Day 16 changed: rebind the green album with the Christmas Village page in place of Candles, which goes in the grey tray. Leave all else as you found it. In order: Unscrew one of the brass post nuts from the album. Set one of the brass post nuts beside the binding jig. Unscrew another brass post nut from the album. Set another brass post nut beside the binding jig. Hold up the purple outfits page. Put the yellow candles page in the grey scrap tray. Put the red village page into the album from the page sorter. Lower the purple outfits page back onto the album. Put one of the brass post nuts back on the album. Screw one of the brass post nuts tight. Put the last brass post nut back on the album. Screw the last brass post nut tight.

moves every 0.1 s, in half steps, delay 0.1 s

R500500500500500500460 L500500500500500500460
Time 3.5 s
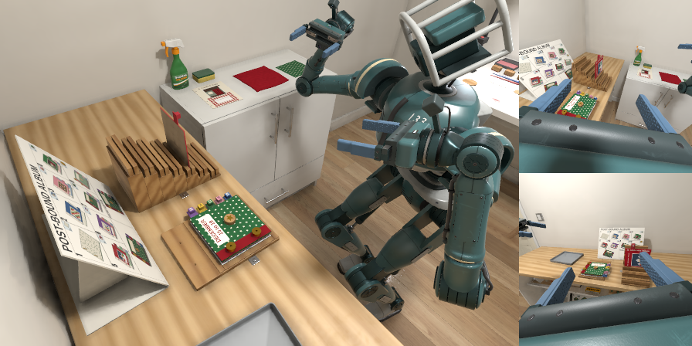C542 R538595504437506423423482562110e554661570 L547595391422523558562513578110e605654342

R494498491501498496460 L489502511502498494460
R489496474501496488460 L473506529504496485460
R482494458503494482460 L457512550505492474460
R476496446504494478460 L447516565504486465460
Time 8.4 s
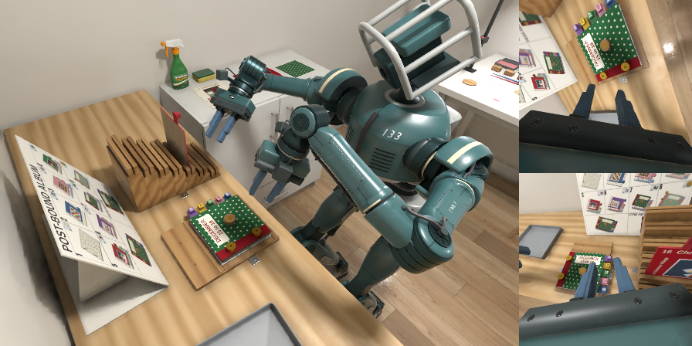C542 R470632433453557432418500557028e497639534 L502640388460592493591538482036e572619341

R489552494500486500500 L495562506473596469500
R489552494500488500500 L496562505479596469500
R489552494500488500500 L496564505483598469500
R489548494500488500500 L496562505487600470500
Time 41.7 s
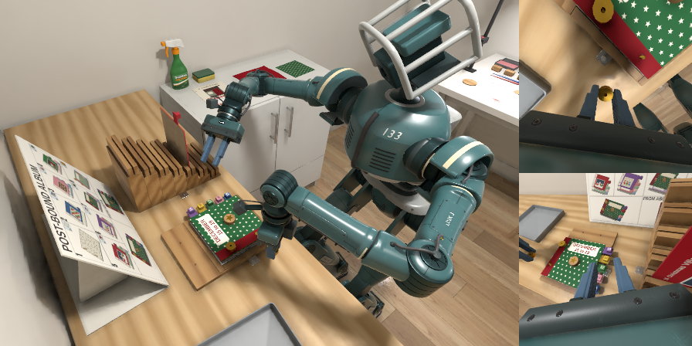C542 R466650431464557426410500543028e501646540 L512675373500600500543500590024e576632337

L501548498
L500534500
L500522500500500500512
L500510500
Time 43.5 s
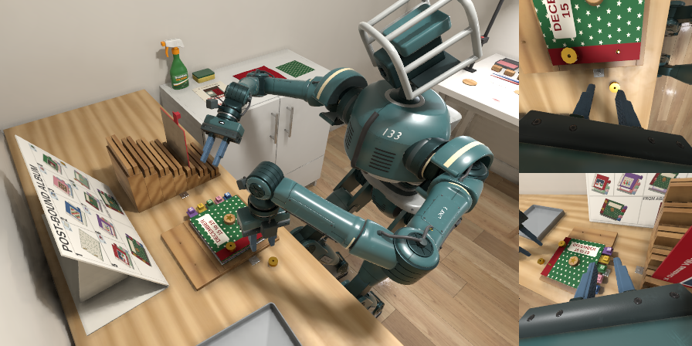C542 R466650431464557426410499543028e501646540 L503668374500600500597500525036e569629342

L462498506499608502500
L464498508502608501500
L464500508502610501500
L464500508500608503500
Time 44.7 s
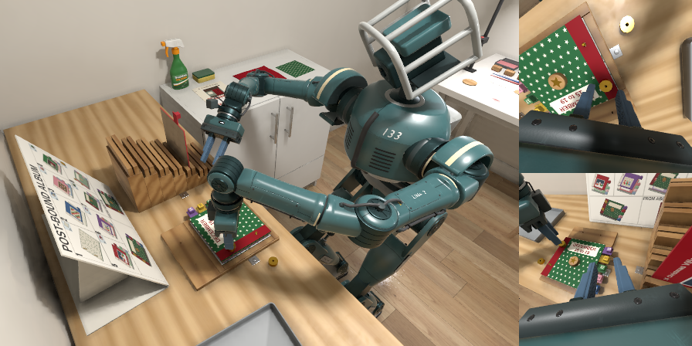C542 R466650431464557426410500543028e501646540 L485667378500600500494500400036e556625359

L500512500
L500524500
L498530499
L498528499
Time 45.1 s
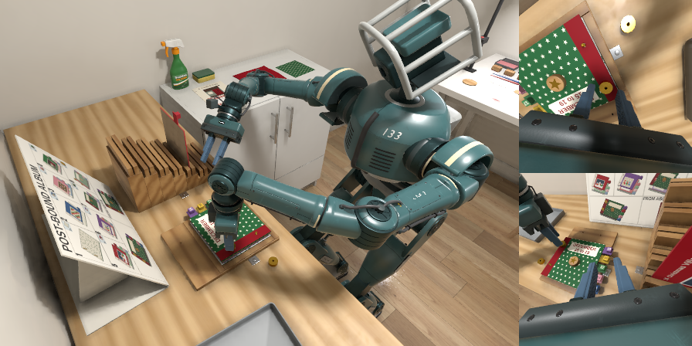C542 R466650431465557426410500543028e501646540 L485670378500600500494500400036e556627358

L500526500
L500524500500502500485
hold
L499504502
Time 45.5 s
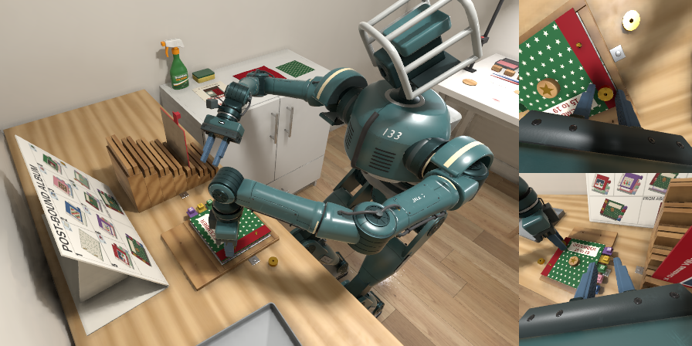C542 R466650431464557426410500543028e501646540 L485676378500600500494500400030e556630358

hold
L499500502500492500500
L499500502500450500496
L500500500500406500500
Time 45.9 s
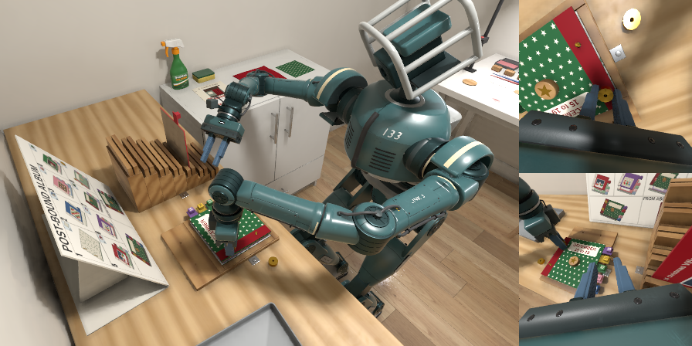C542 R466650431464557426410499543028e501646540 L485676378500600500496500400024e556630358

L500500500500384500500
L500500500500382500500
L500500500498382499500
L500500500500380497500
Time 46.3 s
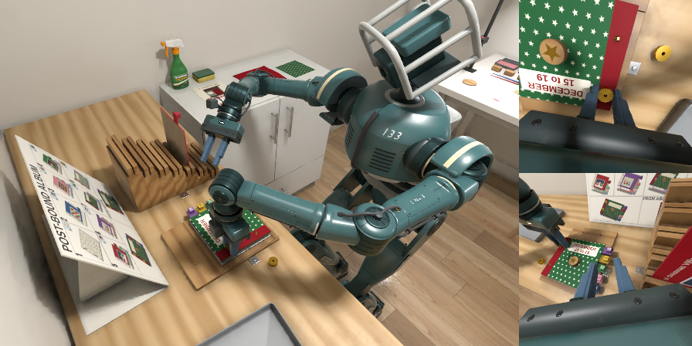C542 R466650431464557426410500543028e501646540 L485676378500600500566500425024e557630358

L500500500500380497500
L500500500500380500500
L500500500498380499500
L500500500498382499500
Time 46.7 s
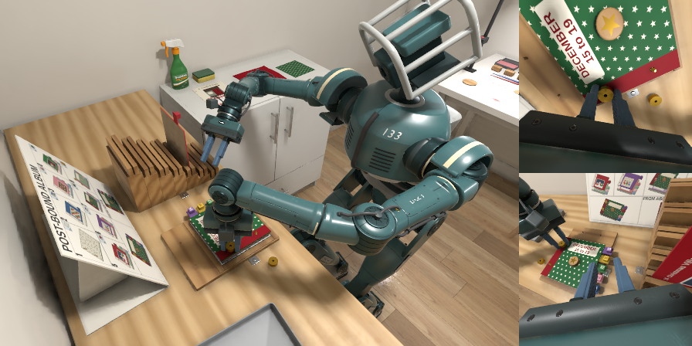C542 R466650431464557426410500543028e501646540 L485676378500600500600500503024e556630358

L500500500498382499500
L500500500500382500500e498512499
L500498500500380500500
L500498500498380499500
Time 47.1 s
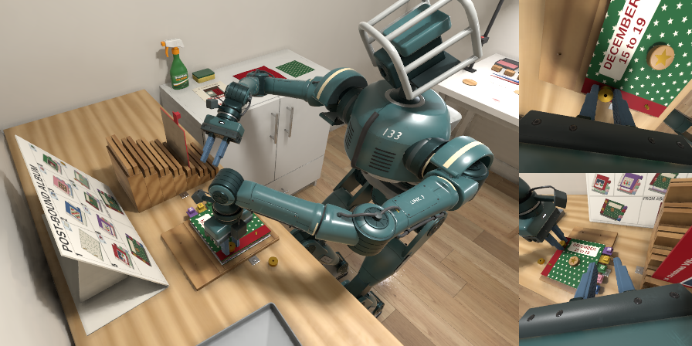C542 R466650431465557426410500543028e501646540 L485676378500600500562500579024e556631358

L500498500500380497500
L500498500500380497500
L500498500500382500500
L500500500498382499500
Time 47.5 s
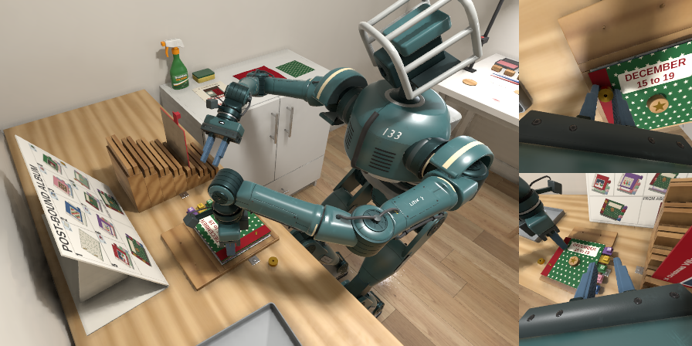C542 R466650431465557426410500543028e501646540 L485676378501600501478500598024e556632358

L500498500498380499500
L500498500498380499500
L500500500498380499500
L500500500498380499500
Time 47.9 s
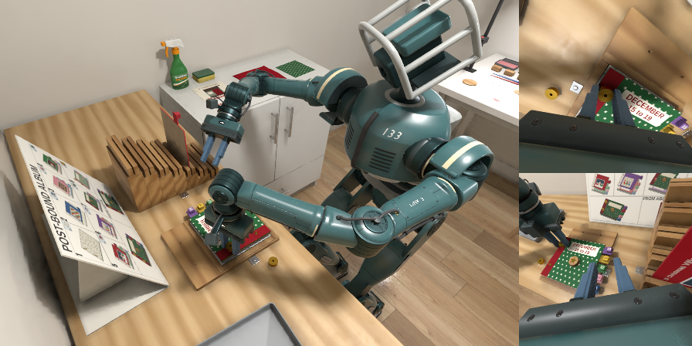C542 R466650431465557426410500543028e501646540 L485676378500600500411500546024e556633358

L500498500500380497500
L500498500501380498500
L500498500500382500500
L500498500498388499510
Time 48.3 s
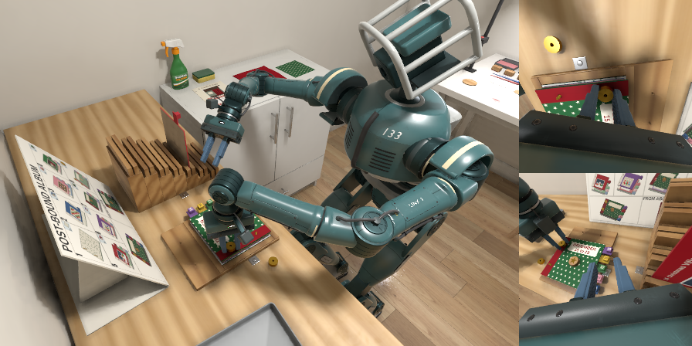C542 R466650431464557426410500543028e501646540 L485676378500600500408500461024e556633358

L500500500500428497509
L500500500500470500500
L500500500
L500500500500500500500
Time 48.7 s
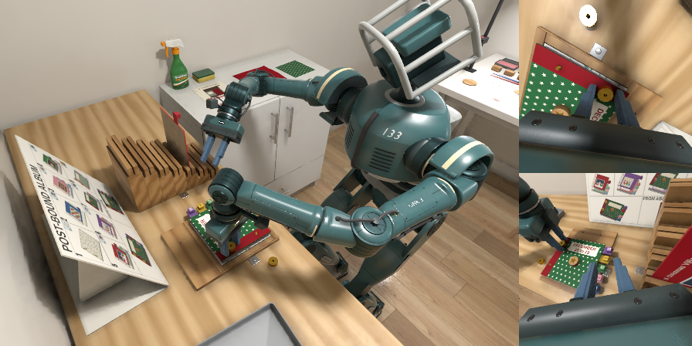C542 R466650431464557426410500543028e501646540 L484676378500600500442500419033e556634358

hold
hold
hold
hold
L500500500500550500500
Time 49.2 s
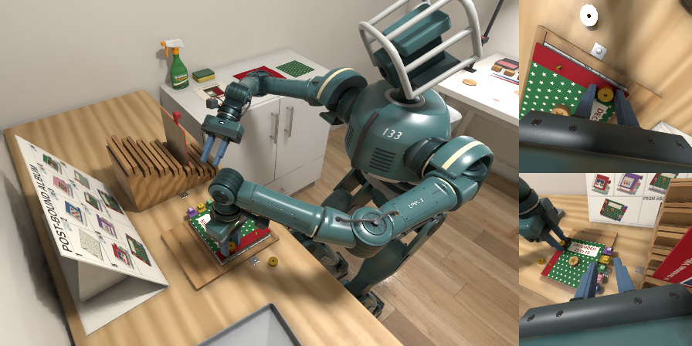C542 R466650431464557426410500543028e501646540 L484676378500600500442500419033e556634358

L500500500502598501500
L500500500502618501500
L500500500502618501500
L500500500500618503500
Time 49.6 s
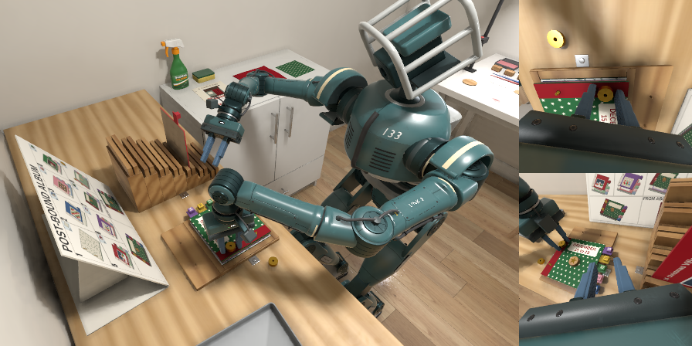C542 R466650431464557426410500543028e501646540 L485676378500600501404501473033e556633358

L500500500500620503500
L500500500499620502500
L500500500500620500500
L500500500502618501500
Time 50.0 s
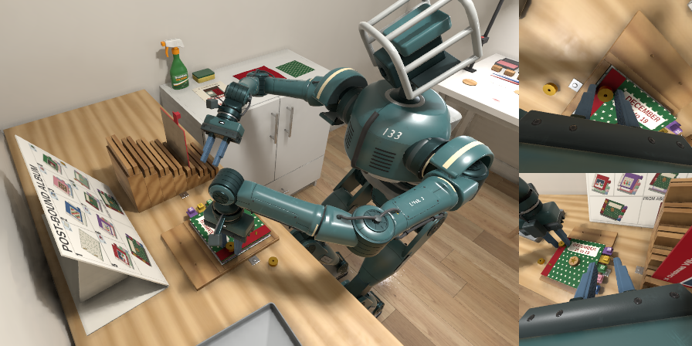C542 R466650431464557426410500543028e501646540 L485676378500600500418500557033e556632358

L500500500502620501500
L500500500500620503500
L500500500500618503500
L500500500500620500500
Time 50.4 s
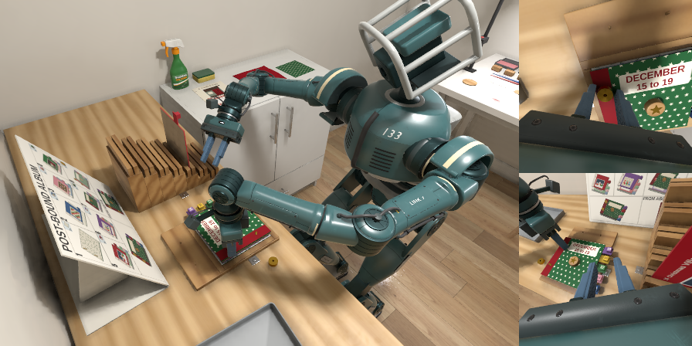C542 R466650431464557426410500543028e501646540 L485676378500600501491499600033e556631358

L500500500500620500500
L499500502502618501500
L500500500502620501500
L500500500502618501500
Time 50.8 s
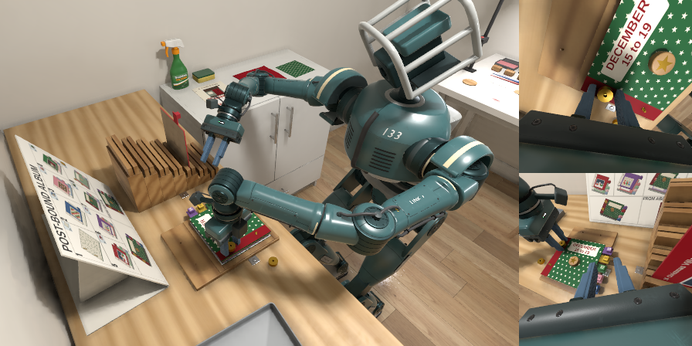C542 R466650431464557426410500543028e501646540 L484676378500600500571499571033e556630358

L500500500500618503500
L500500500500618503500
L500500500500620500500
L500500500500620500500
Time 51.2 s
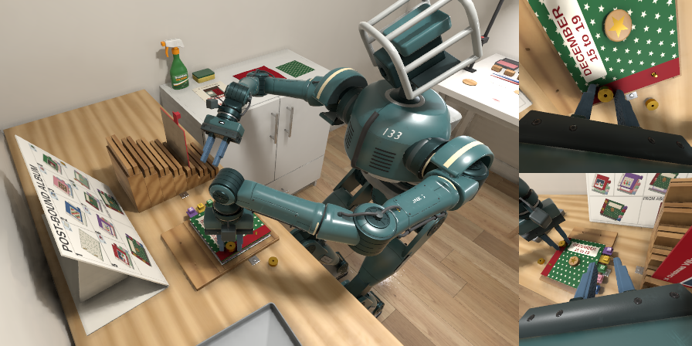C542 R466650431464557426410500543028e501646540 L485676378500600500600500492033e557630358

L500498500502620501500
L500498500502618501500
L500500500500618500500
L500500500500620500500e500508503
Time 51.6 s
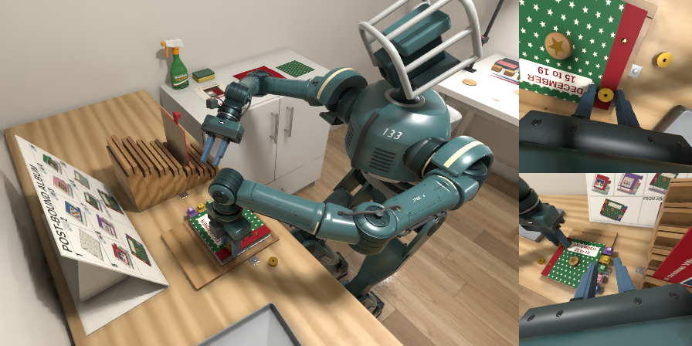C542 R466650431464557426410500543028e501646540 L485676378500600501557500418033e557629358

Re500498503 L500500500502612501488
L500502500502572501500
R500498500 L500500500499528502500
L500500500
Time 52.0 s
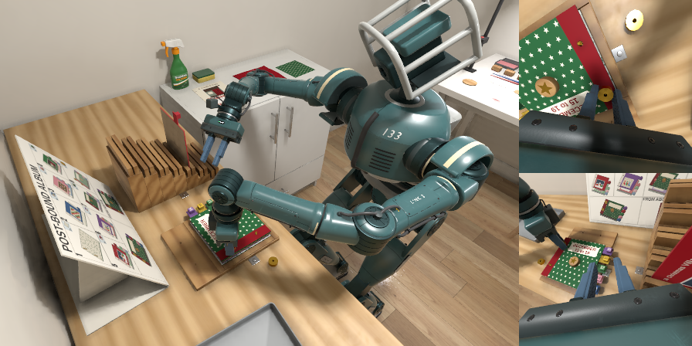C542 R466650431464557426410499543028e501646540 L484676378500600501496501400024e556630358

hold
L500500500500500500495
hold
L500500500500492500500
L500500500501450498500
L500500500501406498500
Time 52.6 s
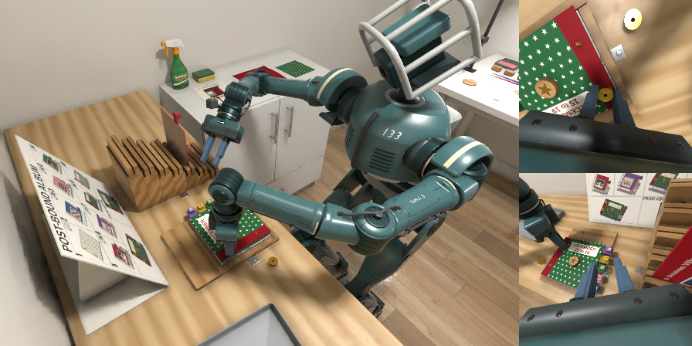C542 R466650431464557426410500543028e501646540 L484676378500600500497500400024e556630358

L500500500498386499500
L500500500498382499500
L500500500498380499500
L500500500500380500500
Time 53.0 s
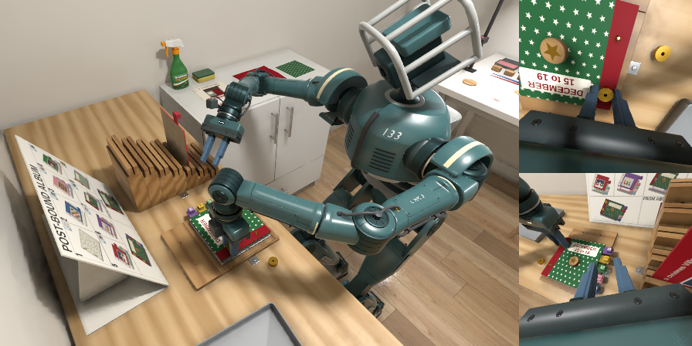C542 R466650431464557426410500543028e501646540 L485676378500600500567500426024e556630358

L500500500500382500500
L500500500500380500500
L499500502498380499500
L499498502500380497500
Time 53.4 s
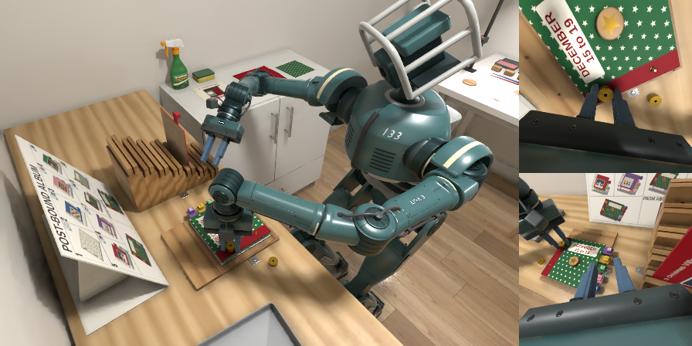C542 R466650431465557426410500543028e501646540 L485676378500600500600500504024e557630358

L499498502501380498500
L500500500500380500500
L500500500498380499500
L500500500498382499500
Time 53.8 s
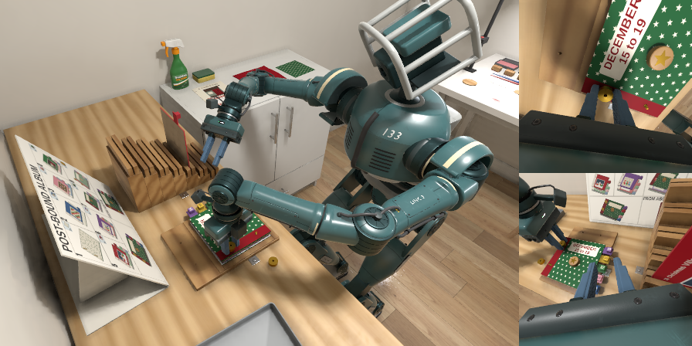C542 R466650431465557426410500543028e501646540 L485676378500600501561499580024e556631358

L500500500498382499500
Re500502500 L500498500500380500500e499510502
L500498500498380499500
L500498500500380497500
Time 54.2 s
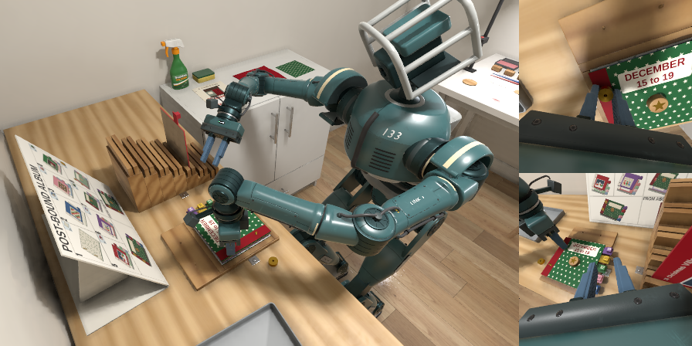C542 R466650431464557426410500543028e501646540 L484676378500600500478500598024e556632358

L500498500501382498500
L500498500500380500500
L500498500498380499500
L500498500498380499500
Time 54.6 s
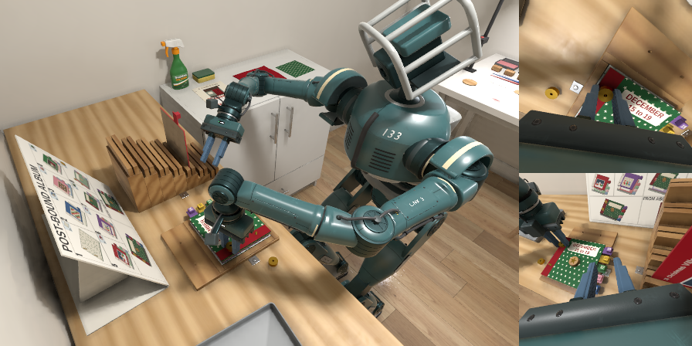C542 R466650431465557426410500543028e501646540 L485675378500600501411500546024e556633358

L500500500498380499500
L500500500500382497500
L500500500500380497500
L500498500500386497510
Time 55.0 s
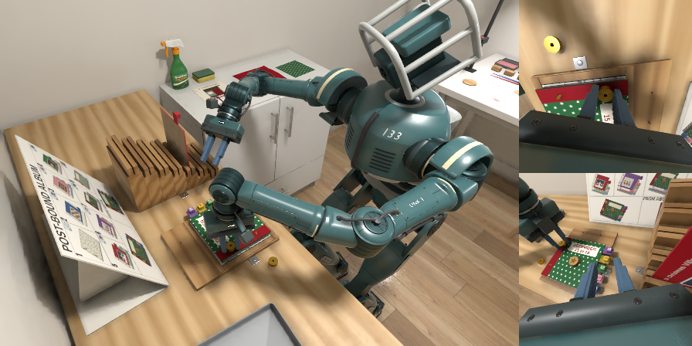C542 R466650431464557426410500543028e501646540 L485675378500600500408500461024e556633358

L500500500500428500500
L500500500500472500500
hold
hold
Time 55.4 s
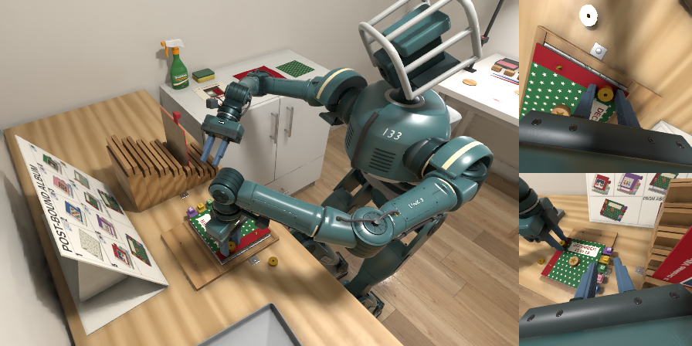C542 R466650431464557426410500543028e501646540 L484675378500600500442500419034e556634358

hold
L500500500500500500500
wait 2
L500500500500548500500
L500500500500598500500
L500500500502618501500
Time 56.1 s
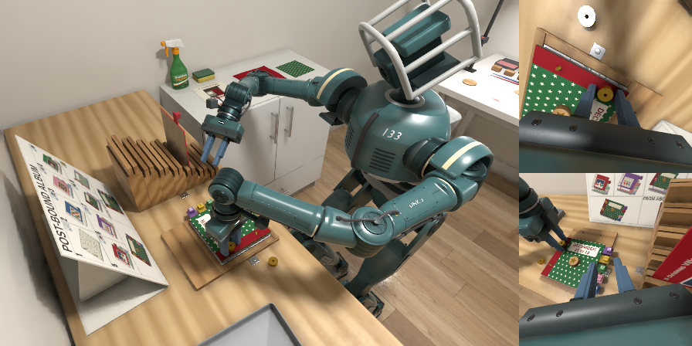C542 R466650431464557426410500543028e501646540 L484675378500600500432500426034e556633358

L500500500502618501500
L500500500500620503500
L500500500500620503500
L500500500500620500500
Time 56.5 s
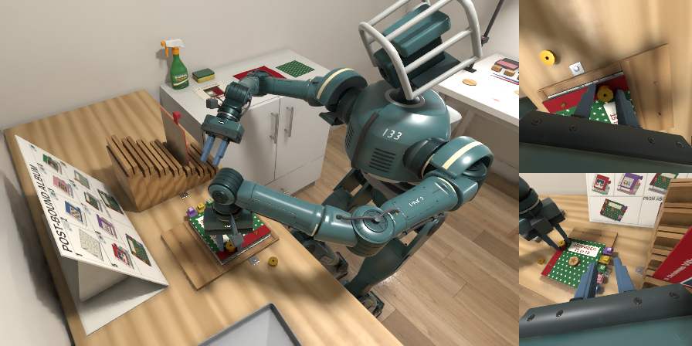C542 R466650431464557426410500543028e501646540 L484675378500600501400500505034e556632358

L500500500500620500500
L500500500502618501500
L500500500500620503500
L500500500500620503500
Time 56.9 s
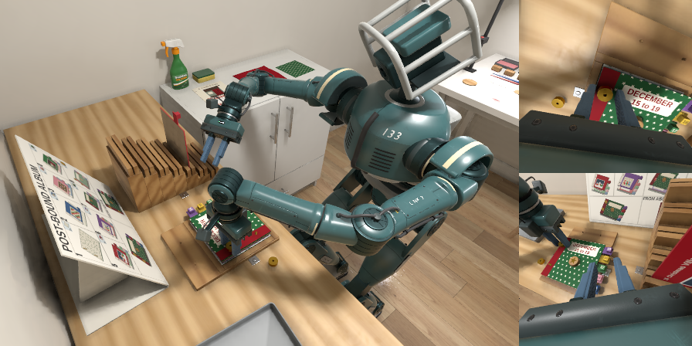C542 R466650431464557426410500543028e501646540 L484675378500600500439500580034e556631358

L500500500502620501500
L500500500502618501500
L499500502502618501500
L500500500499618502500
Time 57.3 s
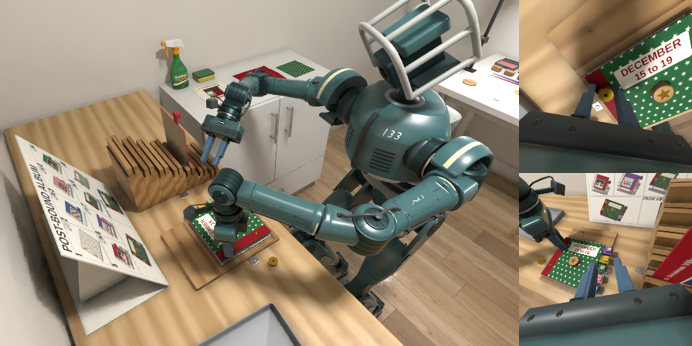C542 R466650431464557426410500543028e501646540 L485675378500600501523499597034e556631358

L500500500499618502500
L500500500502620501500
L500500500502620501500
L500500500502620501500
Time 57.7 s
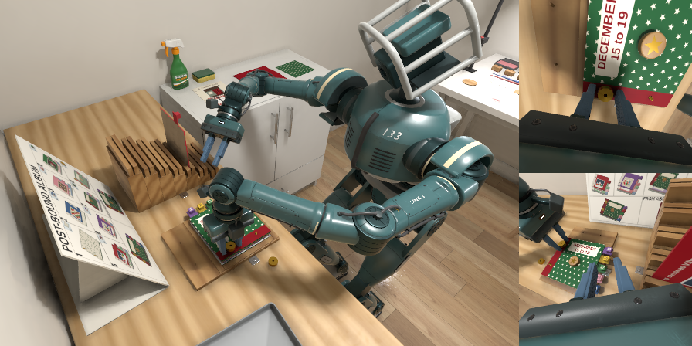C542 R466650431464557426410500543028e501646540 L485675378500600500589500545034e556630358

L500498500500618500500
L500498500500620500500
L500500500502620501500
L500500500502618501500
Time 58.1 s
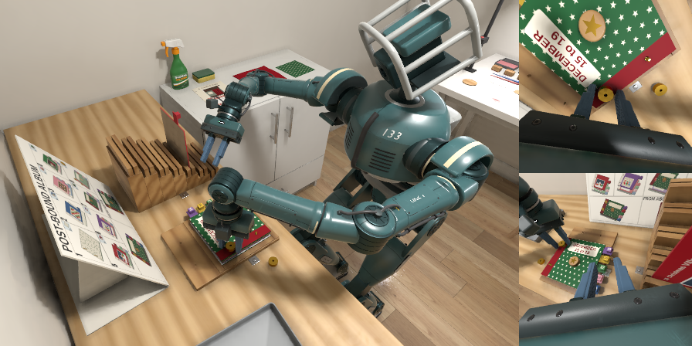C542 R466650431464557426410500543028e501646540 L485675378501600500591500459034e556629358

L500500500500620503500
L500500500500618503500
L500500500500612500487
L500500500500572500500
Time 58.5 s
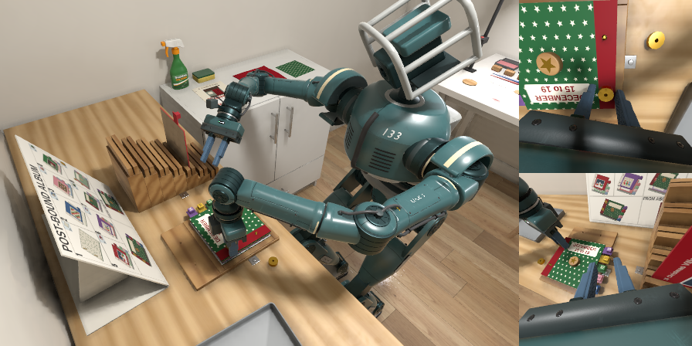C542 R466650431464557426410500543028e501646540 L485675378500600501528501404034e557629358

L500500500500528500500
hold
hold
L500500500500498500495
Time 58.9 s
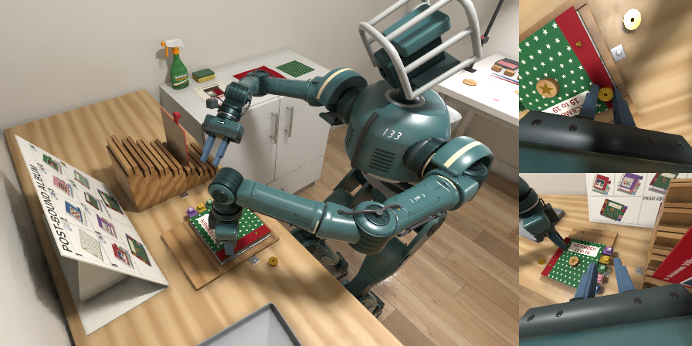C542 R466650431464557426410500543028e501646540 L484675378500600500495500400024e556629358

hold
L500500500500500500500
hold
hold
L500500500500452500500
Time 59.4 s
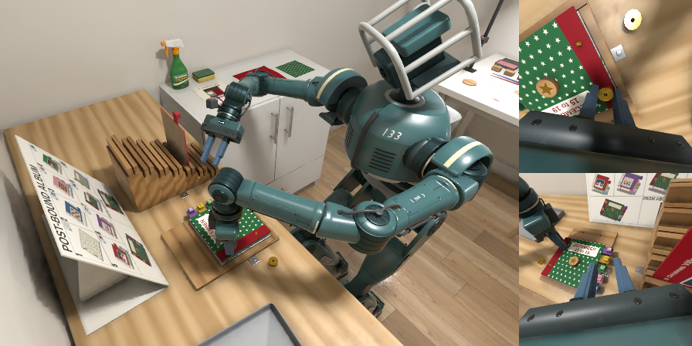C542 R466650431464557426410500543028e501646540 L484675378500600500495500400024e556629358

L500500500498402499500e499506502
L500500500498384499500
L500500500500382500500
L500500500500380500500
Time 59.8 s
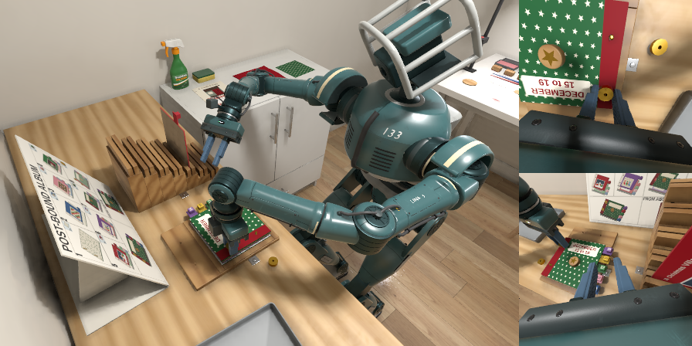C542 R466650431465557426410500543028e501645540 L484675378500600500558500419024e556630358

L500500500501380498500
L500500500501380498500
L499500502500380497500
L499500502498380499500
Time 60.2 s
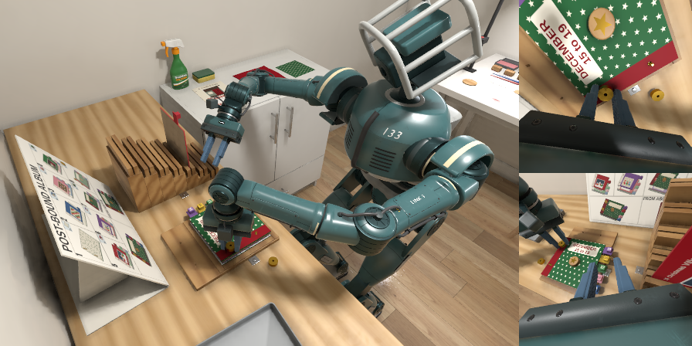C542 R466650431465557426410500543028e502646540 L485675378500600501600500493024e556630358

L499500502498380499500
L499500502500382500500
L499500502500382500500
L499500502498380499500
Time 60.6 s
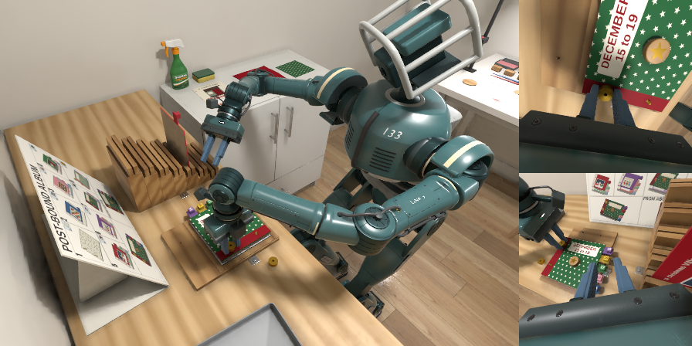C542 R466650431464557426410499543028e502645540 L485675378500600500569500572024e556630358

L499500502500380497500
L499500502500380500500
L499500502500380500500
L498500499500382500500
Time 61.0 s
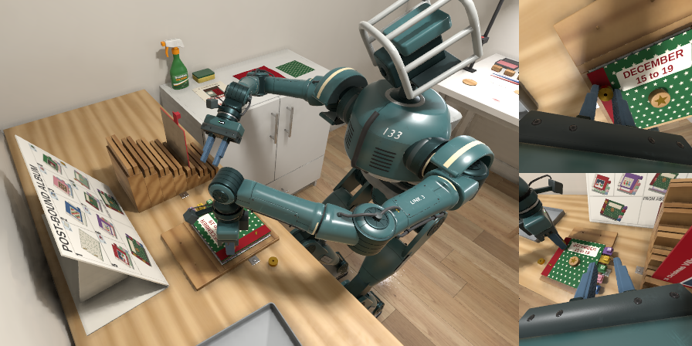C542 R466650431464557426410499543028e502645540 L485675378500600500489500599024e556631358

L498500499498380499500e498510503
L498500499498380499500
L500500500498380499500
L500500500500380500500
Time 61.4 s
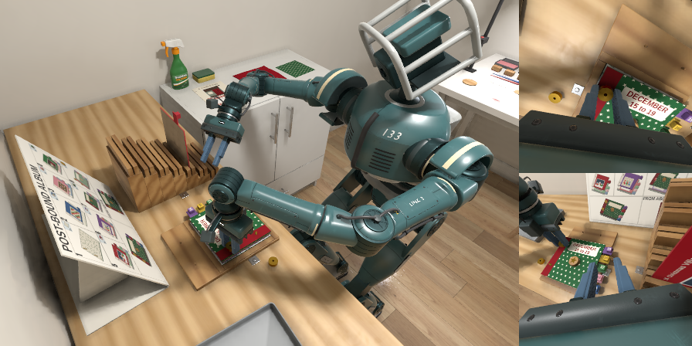C542 R466650431464557426410499543028e501646540 L485675378500600500416500555024e556632358

L500500500498380499500
L500500500500380497500
L500500500501382498500
L500500500501380498500
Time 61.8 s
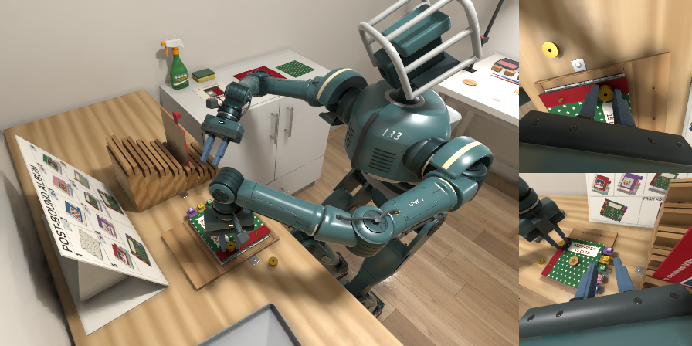C542 R466650431464557426410500543028e501646540 L485675378500600500404500470024e556633358

L500500500500388497510
L500500500500428497509
L500500500500472500500
hold
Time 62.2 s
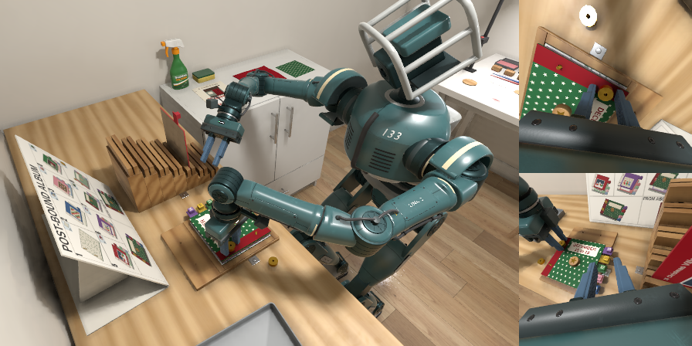C542 R466650431465557426410500543028e501646540 L484675378500600500442501419033e556633359

hold
hold
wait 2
L500500500500548500500
L500500500500598500500
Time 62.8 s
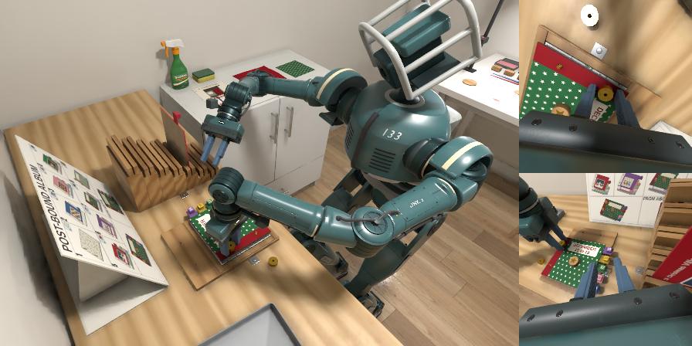C542 R466650431465557426410500543028e501646540 L484675378500600500442500418033e556633358

L500500500500620500500
L500500500502620501500
L500500500502620501500
L500500500500618503500
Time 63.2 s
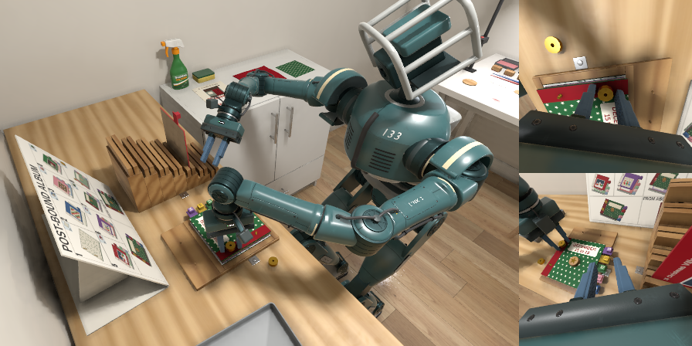C542 R466650431464557426410500543028e501646540 L484675378501600501401501483033e556632359

L500500500500618503500
L500500500502620501500
L500500500500618500500
L500500500500618503500
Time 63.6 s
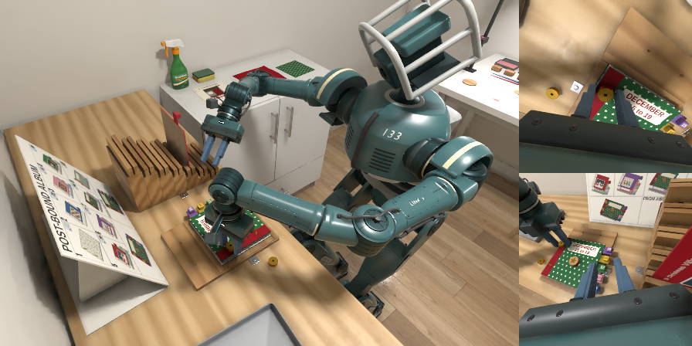C542 R466650431464557426410500543028e501646540 L485675378500600501424500565033e556632358

L500500500500618503500
L500500500502618501500
L499500502500620500500
L500500500500620500500
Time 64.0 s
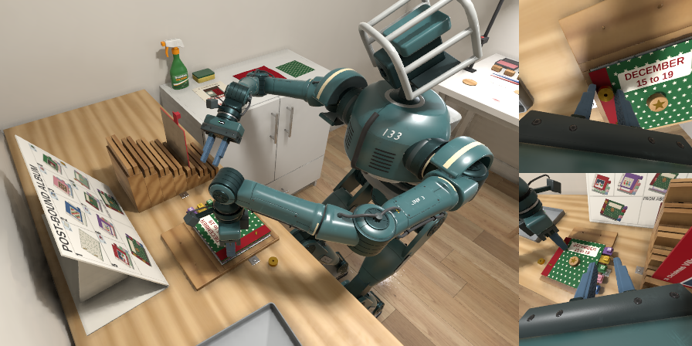C542 R466650431464557426410500543028e501646540 L485675378500600501501499600033e556631358

L500500500502620501500
L500500500502620501500
L500500500500620503500
L500500500500620503500
